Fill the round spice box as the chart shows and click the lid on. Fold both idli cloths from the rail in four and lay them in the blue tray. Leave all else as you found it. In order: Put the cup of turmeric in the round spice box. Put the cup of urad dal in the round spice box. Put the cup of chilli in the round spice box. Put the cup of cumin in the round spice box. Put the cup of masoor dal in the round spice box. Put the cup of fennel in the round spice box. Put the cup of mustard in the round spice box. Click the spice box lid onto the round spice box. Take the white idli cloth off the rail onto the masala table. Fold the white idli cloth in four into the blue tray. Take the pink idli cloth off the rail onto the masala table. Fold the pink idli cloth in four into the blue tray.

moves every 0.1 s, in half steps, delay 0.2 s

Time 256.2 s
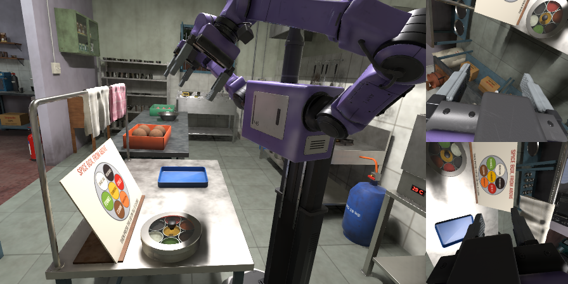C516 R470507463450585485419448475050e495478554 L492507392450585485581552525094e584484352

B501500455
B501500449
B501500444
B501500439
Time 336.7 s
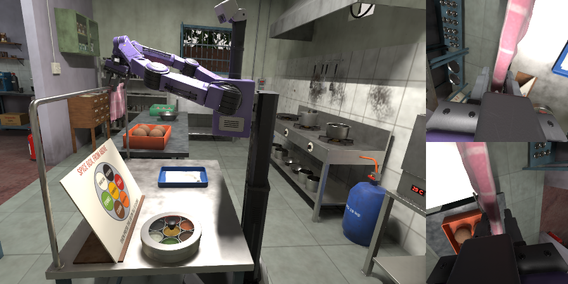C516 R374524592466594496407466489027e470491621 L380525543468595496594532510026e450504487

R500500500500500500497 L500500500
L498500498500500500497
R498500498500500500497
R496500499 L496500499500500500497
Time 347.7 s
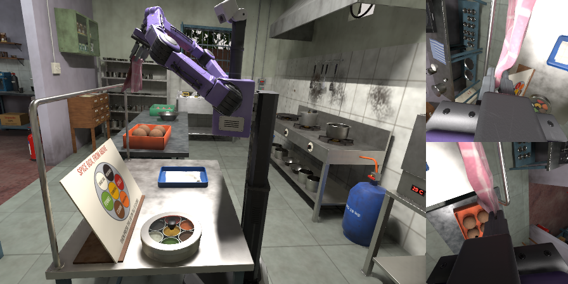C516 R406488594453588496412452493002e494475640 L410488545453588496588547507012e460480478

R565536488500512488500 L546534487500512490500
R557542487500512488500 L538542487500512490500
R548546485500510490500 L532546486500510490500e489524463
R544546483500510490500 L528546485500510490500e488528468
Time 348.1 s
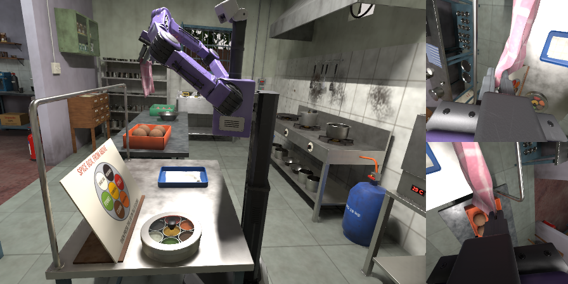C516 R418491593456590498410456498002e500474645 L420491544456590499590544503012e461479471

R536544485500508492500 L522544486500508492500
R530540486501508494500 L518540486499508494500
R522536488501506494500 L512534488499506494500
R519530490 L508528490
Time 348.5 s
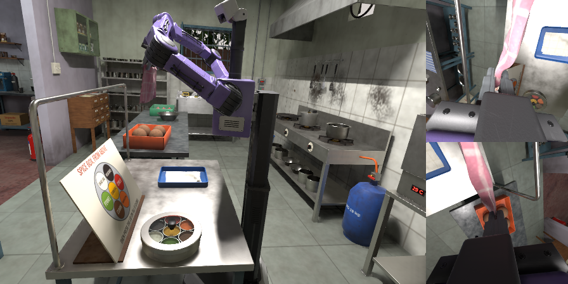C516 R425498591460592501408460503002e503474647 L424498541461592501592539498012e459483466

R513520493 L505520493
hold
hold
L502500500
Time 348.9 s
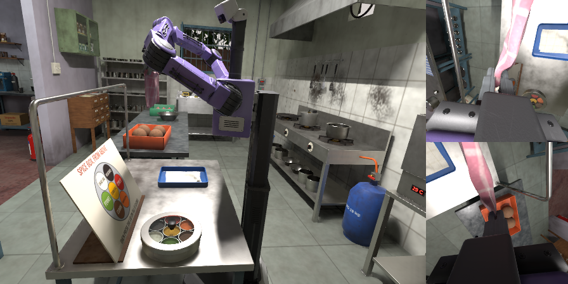C516 R429503589463593502407463505002e504474647 L426503540463593502593537495012e459486463

hold
hold
B499500501
B496500509
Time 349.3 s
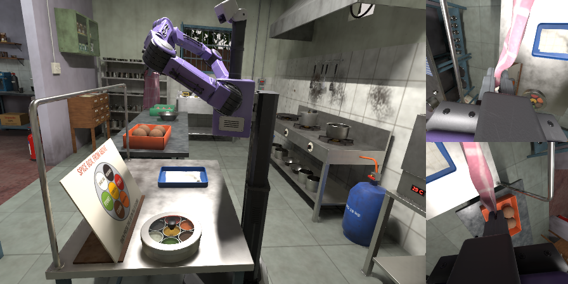C516 R429504589463593502407463505002e504474647 L426504539463593502593537495012e459486462

B491500524
R502498498 B484499543
L505498493 B478499559
R506496491 B474498569
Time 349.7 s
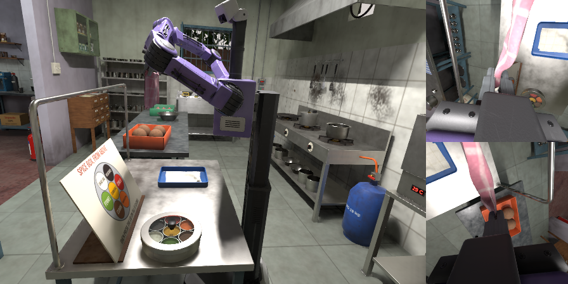C516 R429504586463593501407463503002e503474646 L427504537463593501593537497012e462486460

B473498573
B473498573
R498500502 B475498566
B479499555
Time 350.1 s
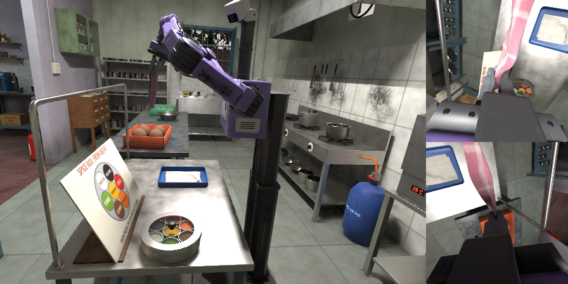C516 R432504564463593495408463486002e494474637 L440504515464593495592537514012e487486446

B485499539
B492500521
R496502503
R495502505 L493502503
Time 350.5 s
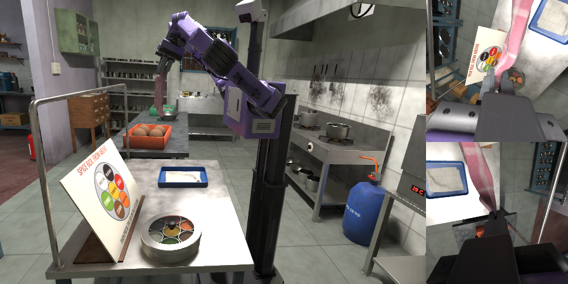C516 R439503545464593489412463472002e487474627 L454503498465593489588537528012e511486438

hold
hold
hold
hold
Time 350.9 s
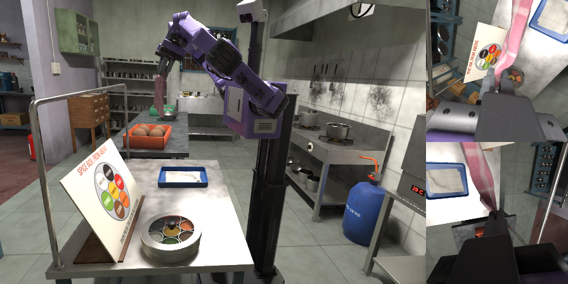C516 R438504544465593488412463470002e487474626 L454504497465593488588537530012e513486438

hold
hold
hold
hold
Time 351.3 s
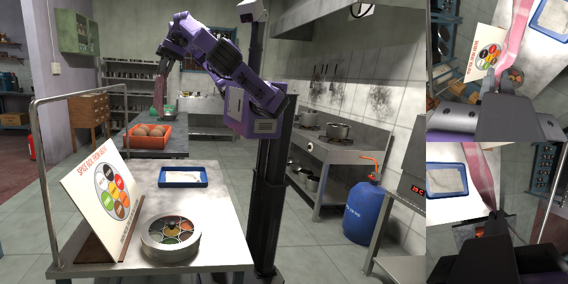C516 R439503544465593488412463471002e487474627 L454504497465593488588537529012e512486438

hold
hold
hold
hold
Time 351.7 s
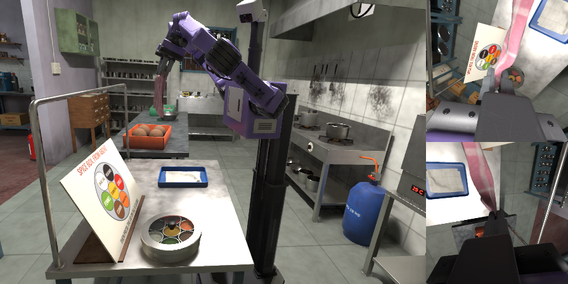C516 R439504545465593488412463471002e487474627 L454504498465593488588537529012e512486438

hold
hold
hold
hold
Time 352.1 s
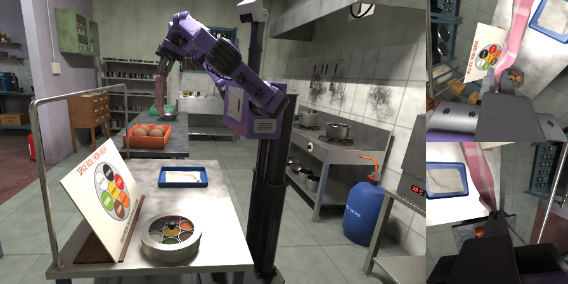C516 R439504545465593488412463471002e487474627 L454504498465593488588537529012e512486438

hold
hold
hold
hold
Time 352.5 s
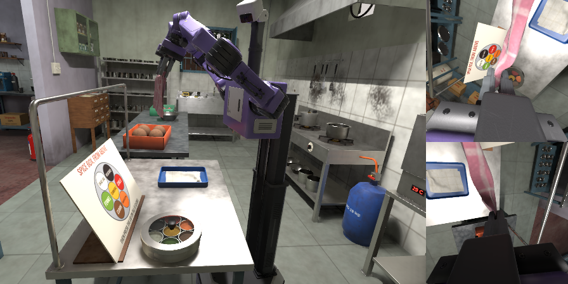C516 R439504545465593488412463471002e487474627 L454504498465593488588537529012e512486438

hold
hold
hold
hold
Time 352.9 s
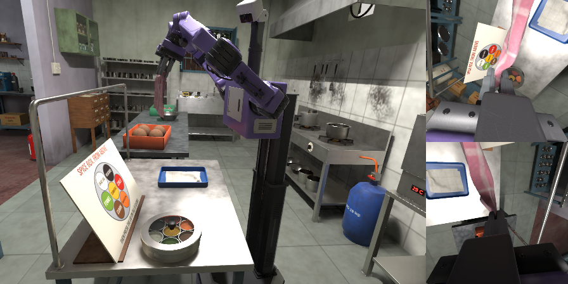C516 R439504545465593488412463471002e487474627 L454504498465593488588537529012e512486438

R505508493 L503508493
R512516488502502498500 L508516486502502498500
R518528478501504496500 L512528477501504496500
R523536471503504493500 L516536468503504493500
R529546462502506491500 L521546461502506491500
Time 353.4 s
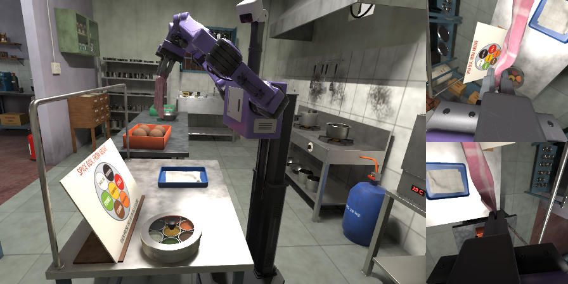C516 R439505544465593489412463471002e487474626 L454505497465593489588537529012e513487437

R535556459502506489500 L524554455502506489500
R542566453502506489500 L529564450502508487500e520552445
R549572450502508487500 L535572447502508487500
R555580449503508485500e480496457 L540580445503508485500
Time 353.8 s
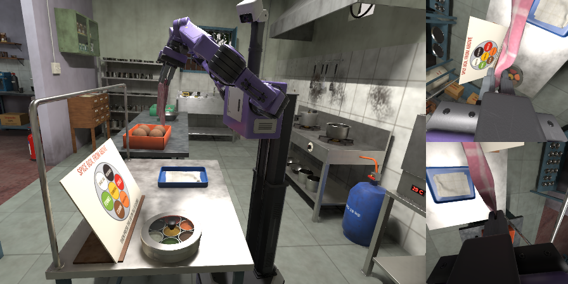C516 R444512538469595491409468473002e486473623 L458512491469595491591532527012e515491431

R559584448503510485500e479498453 L544584443503508485500
R562588450503510485500e478500451 L546588444503510483500
R562590451503510485500e478502449 L549590448503510483500
R565592455503508481500 L552590451503508481500
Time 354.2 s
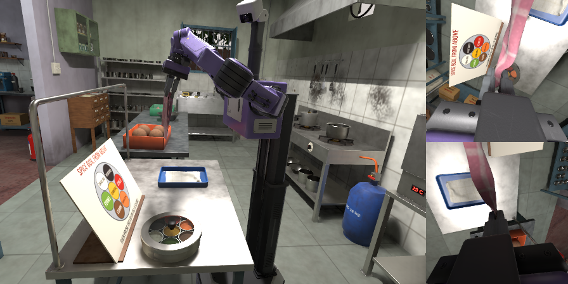C516 R452525530476597494406475477002e483472616 L464525482475597494594525523012e519500421

R567592459502508479500 L555590457504508479500
R572592460502506477500 L559590458504506477500
R572592462502506477500 L562592460504506477500e554554463
R574592463504506477500e471522444 L564592461504506477500
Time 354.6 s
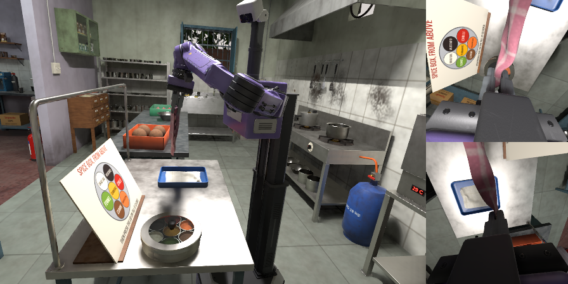C516 R463539523485599497403484481002e480472608 L472539475485599497597516519012e527510413

R575592465504506477500 L566592463504506477500
R576590469504506477500 L565592467504504477500
R572588472502504477500 L563588470502504477500
R569584479502504479500 L561584476502504479500
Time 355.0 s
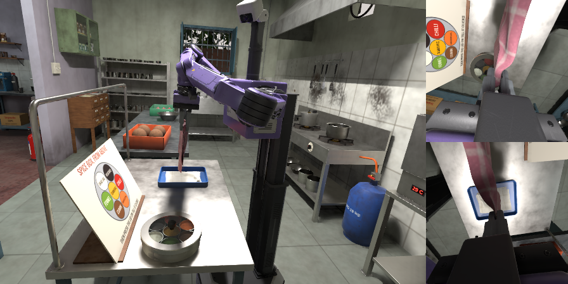C516 R474554517497600500401497484002e476475599 L482553468497600499599503516012e536518408

R566580481503504481500e473536456 L559578480503506481500
R560574484501504482500 L554574484503504483500
R557570487501504484500 L550570486503504483500
R551566490501504485500 L545566489501502485500e531528494
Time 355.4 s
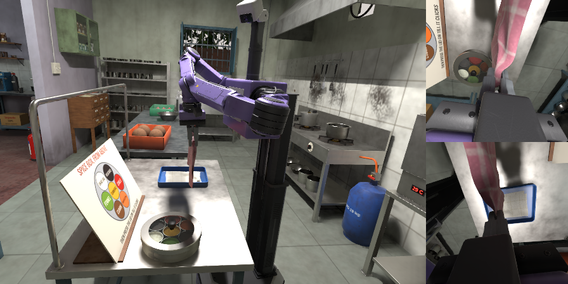C516 R485567513508600502401508487002e472479591 L491567465508600501599492513012e544523405

R546560493501502485500 L541562492501502485500
R542556494502502487500 L537554493502502487500
R536550495500502488500 L536550495502502489500
R534546496500502490500 L532544496500502490500
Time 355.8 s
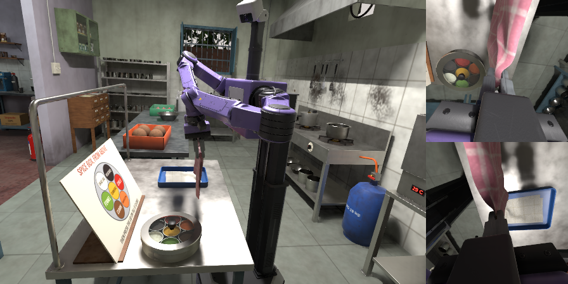C516 R493577512516599502402516489002e469485585 L498577463516599502598484512012e549527404

R530540498500502492500 L528540497500502492500
R526534499501502494500 L524534497500502492500
R520528500501502494500e492522489 L520528498
R514518499 L514518499
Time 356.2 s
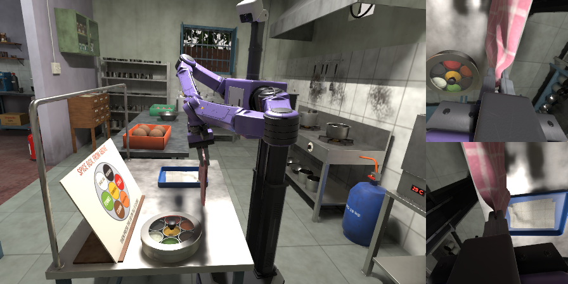C516 R498584511521598503403522490002e467489581 L503584462522598502597478510012e552529404

hold
hold
hold
hold
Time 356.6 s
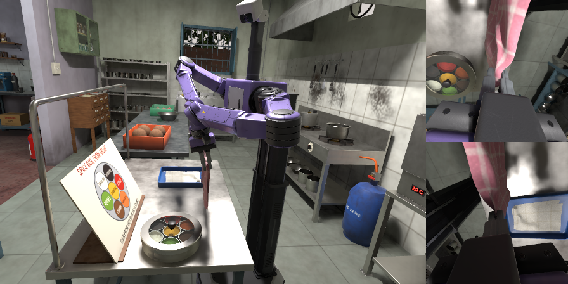C516 R500587511524597503403524491002e467492579 L505587462523597502597476510012e554530403

L500500500
hold
hold
hold
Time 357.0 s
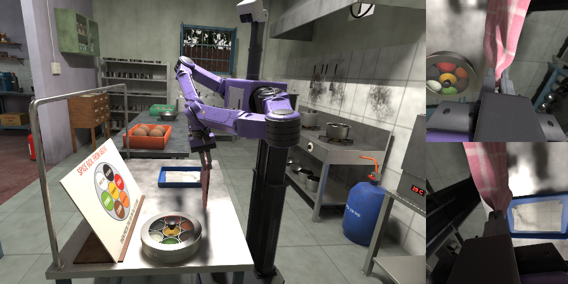C516 R500587511524597503403524491002e467492579 L505587462523597502597476510012e554530403

hold
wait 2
R498508502 L500508500
R499518504 L500518498
R497530507 L499530496500500498500
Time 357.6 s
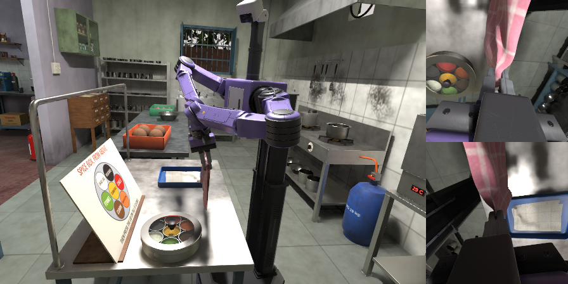C516 R500587511524597503403524491002e467492579 L505587462523597502597476510012e554530403

R495538507500500498500 L497540493
R491546506 L491548494502500498500
R485552505499500496500 L485552495502500498500
R474554501e484544499 L473554495502500498500
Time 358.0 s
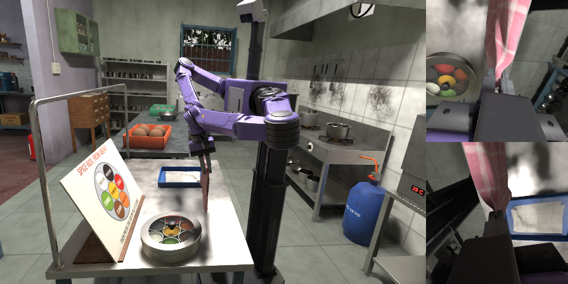C516 R500591512524597503403524490002e466493578 L505591461524597502597476510012e554531404

R461552499499500496500 L462552495499500496500
R453550497499500496500 L454552495499500496500e460536516
R449550498 L448550496499500496500
R448550496499500496500 L449548498
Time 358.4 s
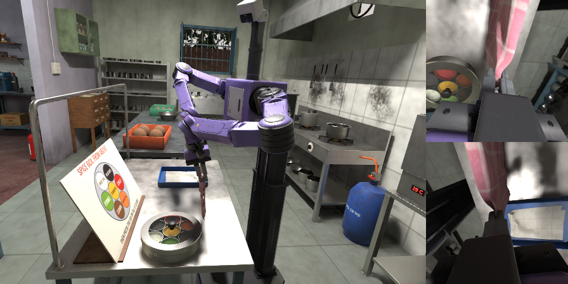C516 R496600512526596502404526490002e464500578 L501600460527596503596473510012e550535405

R450548495501500496500 L450548495501500496500
R452548495501500496500 L453548497
R452548495501500496500 L453548497501500496500
R452548495499500496500 L452548495499500496500
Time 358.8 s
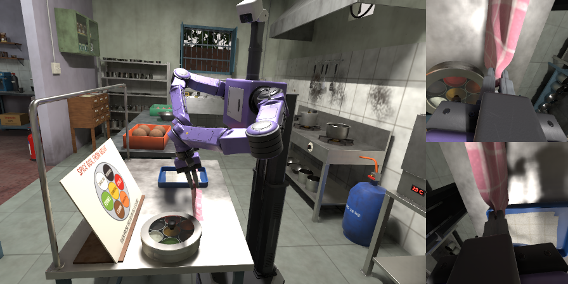C516 R489607511528596503405528490002e462507578 L494607460529596503595471510012e543540407

R451546497499500494500 L450546495499500496500
R451546497499500494500e494554503 L450546495499500496500
R450546495501500494500 L452546495501500496500
R452548495501500494500 L452546495501500496500
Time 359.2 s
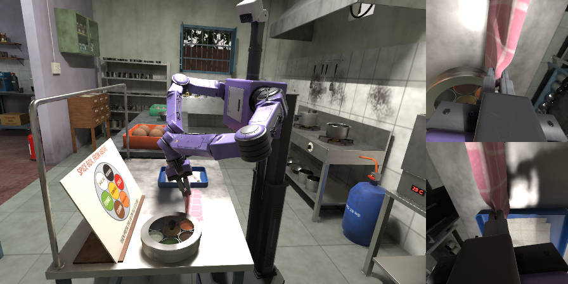C516 R481615510531595503405531490002e461514578 L486615459532595503594468510012e537544411

R452548495501500494500 L452548495501500494500e460530536
R452548495501500494500 L452548495501500494500e459532540
R452546495501500494500 L453548497501500494500e459532542
R452546495501500494500 L453546497499500494500e460528544
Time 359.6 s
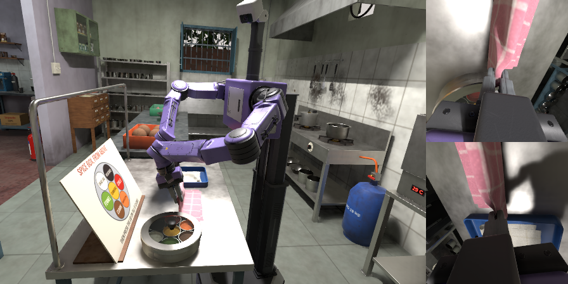C516 R473623509535594503407535490002e460523577 L478623458535594504593465509012e530548416

R455544496 L453544497499500494500
R455540496499500496500 L455538496
R456536496499500496500 L456534496501500496500
R460530495499500496500 L460530495
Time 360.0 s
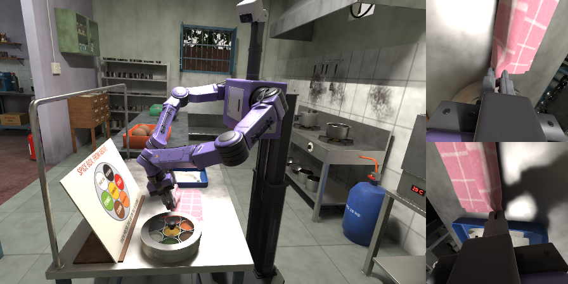C516 R465630509538592504408539490002e462531574 L470630457539592504591461509012e523553423

R464526495501500496500 L463526497499500496500
R467522496 L467522496500500498500
R471518497501500496500 L471518497500500498500
R475514499 L475514497
